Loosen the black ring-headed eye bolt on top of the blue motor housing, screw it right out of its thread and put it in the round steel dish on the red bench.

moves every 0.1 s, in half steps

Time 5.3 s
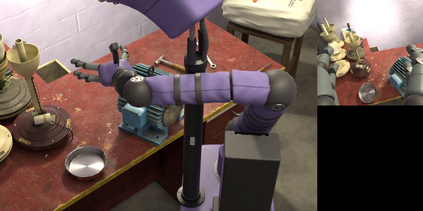C543 R452732545453527584588505548126t518426647i518574647m482574647r482426647e565714491

hold
R502498495498500501500t500506500i500494500m500494500r500506500
R507496484495500504500t500512500i500489500m500489500r500511500
R516492465490500508500t500511500i500489500m500489500r500511500
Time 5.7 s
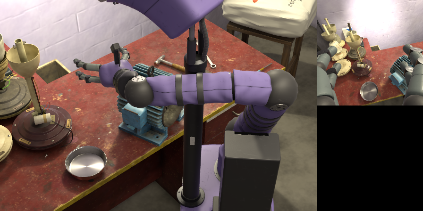C543 R453731542452528583588508548114t518435647i518565647m482565647r482435647e566714491

R525488444486500512500t500509499i500490499m500490499r500510499
R534486425482500518500t500506500i500489500m500489500r500511500
R540484414478500520500t500505500i500489500m500489500r500511500
R545480410474498521500t500506500i500488500m500488500r500512500
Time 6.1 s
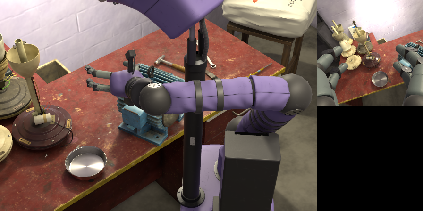C543 R461728525447533578585527546093t518443647i518553647m482553647r482447647e574716489

R548480411472498522500t500507500i500489500m500489500r500511500e545506510
R552482411474498521500t500508500i500489500m500489500r500511500e539496527
R554482415474498521500t500508500i500488500m500488500r500512500e535494531
R557480418475498523500t500508500i500495500m500495500r500505500e534496529
